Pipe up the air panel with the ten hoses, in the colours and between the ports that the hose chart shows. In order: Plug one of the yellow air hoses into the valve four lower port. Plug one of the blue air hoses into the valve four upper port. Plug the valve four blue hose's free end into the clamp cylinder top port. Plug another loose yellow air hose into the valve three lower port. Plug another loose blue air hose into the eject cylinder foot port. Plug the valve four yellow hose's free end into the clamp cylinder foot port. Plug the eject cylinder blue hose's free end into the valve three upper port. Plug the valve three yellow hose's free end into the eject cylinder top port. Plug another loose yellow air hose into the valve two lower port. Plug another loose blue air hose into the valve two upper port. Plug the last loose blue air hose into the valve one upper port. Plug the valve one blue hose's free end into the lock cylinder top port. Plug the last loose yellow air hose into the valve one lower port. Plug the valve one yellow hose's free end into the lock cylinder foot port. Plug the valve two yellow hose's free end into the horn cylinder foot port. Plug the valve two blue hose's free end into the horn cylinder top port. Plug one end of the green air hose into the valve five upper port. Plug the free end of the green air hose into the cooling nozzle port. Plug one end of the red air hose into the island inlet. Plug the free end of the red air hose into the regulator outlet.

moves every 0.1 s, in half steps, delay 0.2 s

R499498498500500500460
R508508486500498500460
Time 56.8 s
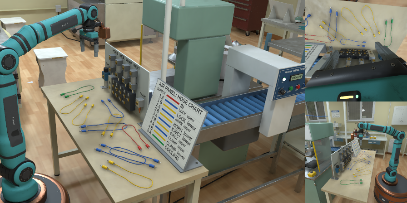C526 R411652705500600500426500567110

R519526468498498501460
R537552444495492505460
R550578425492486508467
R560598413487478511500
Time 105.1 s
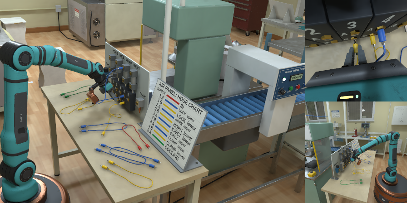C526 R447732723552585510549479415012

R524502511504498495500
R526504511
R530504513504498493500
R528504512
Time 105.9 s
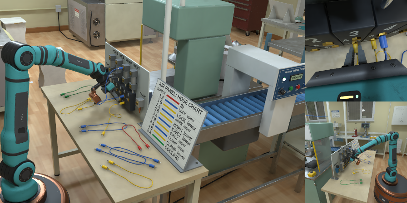C526 R450732725553584510549479416012

R495496495499500502500
R497496495500500500500
R497496495
hold
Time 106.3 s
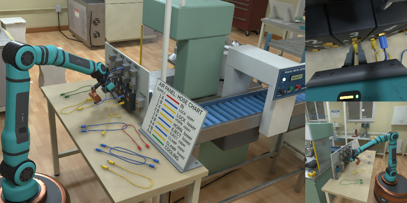C526 R450732725551585509549480416012

hold
R499496498500500500500
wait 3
R497496497500500500510
R497496497500500500508
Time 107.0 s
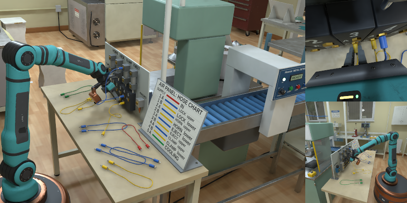C526 R450732725551585509550480416012

hold
hold
R491494495500502500500
R468480483500508500500
R440464471500522500500
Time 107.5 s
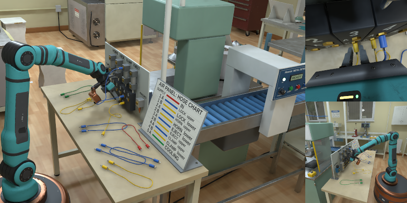C526 R449732724551585509550479416020

R416446458500544500500
R406440449501568502509
R408440437501588502500
R415444424503598505500
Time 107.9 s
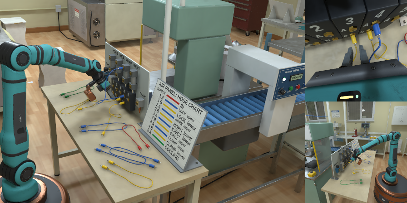C526 R439726719552585501535480409024

R425448412505604505500
R435450405507606506500
R448454398507608504500
R455458396507606504500
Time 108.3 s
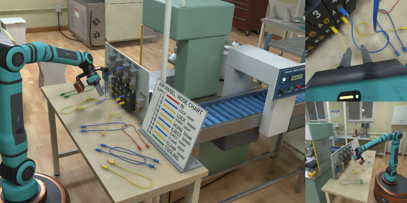C526 R425716707543587475480483404029

R461460394508606502500
R466460393508606500500
R470462394507608498500
R473466397507608496500
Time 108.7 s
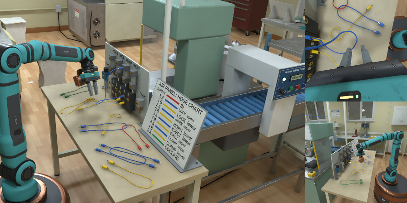C526 R417709689520589460427486433029

R478472402505608495500
R486480409504608495500
R496490418502610494500
R507504431498610493500
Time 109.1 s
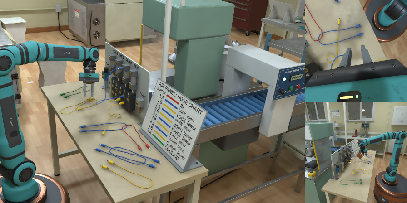C526 R412704672495591459401490491029

R515522448493610494500
R520546466490608497500
R522574488487604503500
R518598503486594504500
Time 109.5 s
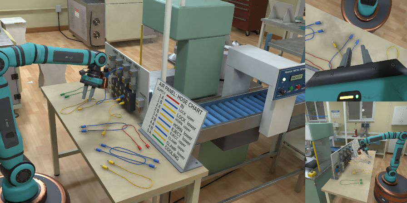C526 R414706660473591469417494555029

R511608511486580506500
R498600506488562505500
R488578492493542502500
R483552485498524499500
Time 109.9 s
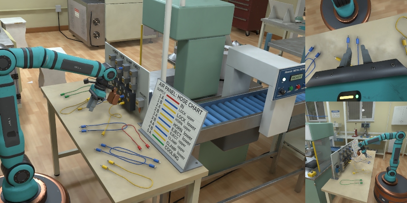C526 R417722661456588482459499591029

R485526485
hold
hold
hold
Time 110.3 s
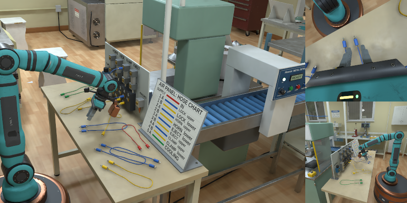C526 R415732659453587487473500596029

hold
hold
R500498500
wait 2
R500498500
hold
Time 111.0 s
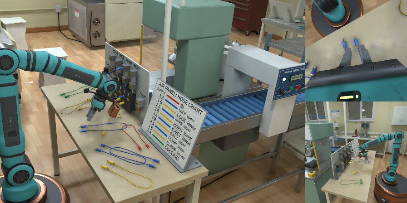C526 R415732659454588487473500596029

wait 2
R492508498
R487520496
R481534495
R478540496
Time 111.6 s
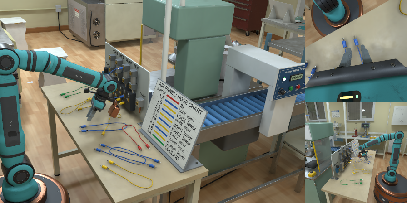C526 R414733659454588487473500596029

R476544495
R477540493
R481532493
R487520494
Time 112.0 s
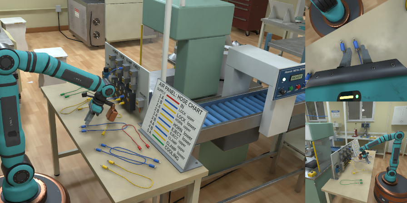C526 R411740658454588487472500596029

R492510498500500500500
hold
hold
R498498499500500500471
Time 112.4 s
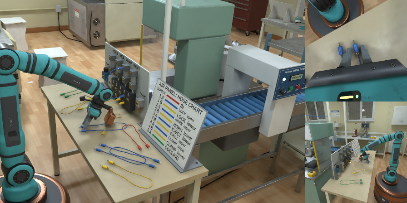C526 R409744657453588487472500596029

hold
hold
hold
hold
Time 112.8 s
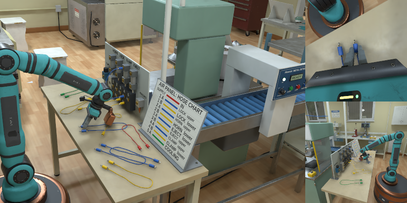C526 R409744657453587487472500596012

hold
R500472500500508500500
R503444503498518499500
R516418511492544500500
R528410520487568501500
